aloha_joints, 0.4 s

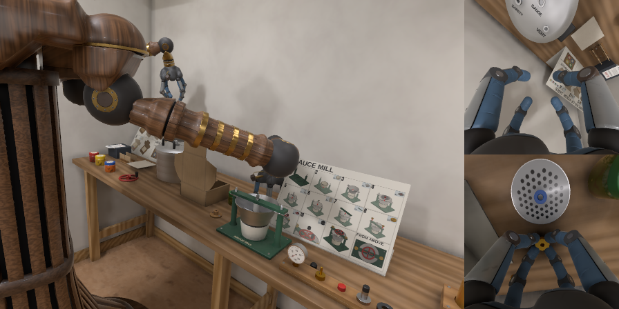R joints 32 73 -92 81 73 -86 6, 761 -138 799, 0 -1 -100, 71 71 0, 22, tips 0 -19 179, 22 0 179, 0 22 179, -20 1 178. L joints 83 100 -66 110 91 -98 40, 607 546 1229, 29 17 -94, -93 -17 -32, 69, tips 0 45 179, 45 0 179, 0 -44 179, -44 0 178. Torso joints 283. Base. Camera -72 -902 1304, 60 76 -25, 80 -60 8
[1.454, 1.752, -1.156, 1.926, 1.589, -1.709, 0.697, 0.36, 0.000, 0.045, 0.179, 0.045, 0.000, 0.179, 0.000, -0.044, 0.179, -0.044, 0.000, 0.178, 0.552, 1.268, -1.600, 1.419, 1.269, -1.499, 0.098, 0.11, 0.000, -0.019, 0.179, 0.022, 0.000, 0.179, 0.000, 0.022, 0.179, -0.020, 0.001, 0.178, 0.283, 0.000, 0.000, 0.000]

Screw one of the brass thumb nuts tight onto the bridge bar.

[1.455, 1.753, -1.155, 1.926, 1.590, -1.709, 0.697, 0.35, 0.000, 0.044, 0.179, 0.045, 0.000, 0.178, 0.000, -0.045, 0.178, -0.044, 0.000, 0.179, 0.582, 1.313, -1.598, 1.511, 1.313, -1.524, 0.051, 0.04, 0.000, -0.005, 0.172, 0.004, 0.000, 0.170, 0.000, 0.003, 0.169, -0.004, 0.000, 0.169, 0.282, 0.000, 0.000, 0.000]
